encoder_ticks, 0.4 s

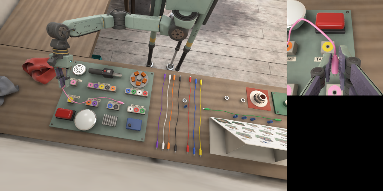R joints 100 83 -61 75 -86 76 -27, 629 -561 103, 69 -2 -72, -3 -100 0, 11. Torso joints 567. Base. Camera 893 -150 772, -35 -1 -94, -12 99 4
3188,2987,1351,2903,1072,2913,1745,11,567,0,0,2048

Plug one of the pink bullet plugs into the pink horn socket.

3207,2949,1325,2928,1056,2887,1734,9,567,0,0,2048
